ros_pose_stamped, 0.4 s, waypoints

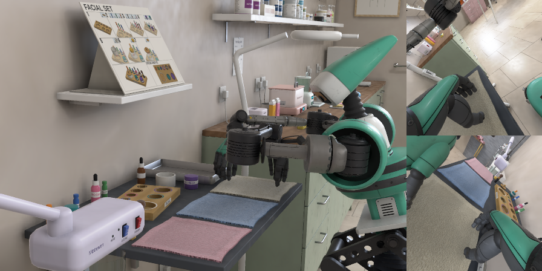R 563 -147 818, 1 0 -100, 3 100 0, 50, tips 15 14 124, 21 79 125, 4 80 125, -12 80 122, -28 82 109. L 374 -135 821, 1 0 -100, 3 100 0, 50, tips 15 -15 124, 21 -79 125, 4 -79 125, -12 -80 122, -27 -82 109. Base. Camera -70 1785 1343, 35 -92 -18, -93 -36 2
right_pose: {position: {x: 0.5626, y: -0.1473, z: 0.8180}, orientation: {x: 0.017, y: 1.000, z: -0.002, w: 0.006}}
right_gripper: {position: 0.0500}
right_thumb: {thumb_x: 0.0152, thumb_y: 0.0144, thumb_z: 0.1245}
right_index: {index_x: 0.0209, index_y: 0.0791, index_z: 0.1252}
right_middle: {middle_x: 0.0041, middle_y: 0.0795, middle_z: 0.1252}
right_ring: {ring_x: -0.0124, ring_y: 0.0800, ring_z: 0.1217}
right_little: {little_x: -0.0275, little_y: 0.0818, little_z: 0.1091}
left_pose: {position: {x: 0.3736, y: -0.1350, z: 0.8207}, orientation: {x: 0.015, y: 1.000, z: 0.002, w: 0.005}}
left_gripper: {position: 0.0497}
left_thumb: {thumb_x: 0.0149, thumb_y: -0.0145, thumb_z: 0.1244}
left_index: {index_x: 0.0209, index_y: -0.0794, index_z: 0.1252}
left_middle: {middle_x: 0.0041, middle_y: -0.0790, middle_z: 0.1251}
left_ring: {ring_x: -0.0124, ring_y: -0.0797, ring_z: 0.1216}
left_little: {little_x: -0.0273, little_y: -0.0822, little_z: 0.1090}
base: {forward: 0.0000, left: 0.0000, turn_left: 0.000}

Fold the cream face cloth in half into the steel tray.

right_pose: {position: {x: 0.5668, y: -0.1445, z: 0.7983}, orientation: {x: 0.013, y: 1.000, z: -0.002, w: 0.006}}
right_gripper: {position: 0.0499}
right_thumb: {thumb_x: 0.0152, thumb_y: 0.0147, thumb_z: 0.1245}
right_index: {index_x: 0.0209, index_y: 0.0795, index_z: 0.1246}
right_middle: {middle_x: 0.0041, middle_y: 0.0799, middle_z: 0.1254}
right_ring: {ring_x: -0.0124, ring_y: 0.0794, ring_z: 0.1217}
right_little: {little_x: -0.0275, little_y: 0.0816, little_z: 0.1091}
left_pose: {position: {x: 0.3697, y: -0.1397, z: 0.7998}, orientation: {x: 0.019, y: 1.000, z: 0.002, w: 0.006}}
left_gripper: {position: 0.0500}
left_thumb: {thumb_x: 0.0154, thumb_y: -0.0143, thumb_z: 0.1241}
left_index: {index_x: 0.0209, index_y: -0.0797, index_z: 0.1254}
left_middle: {middle_x: 0.0041, middle_y: -0.0787, middle_z: 0.1254}
left_ring: {ring_x: -0.0124, ring_y: -0.0795, ring_z: 0.1216}
left_little: {little_x: -0.0274, little_y: -0.0814, little_z: 0.1090}
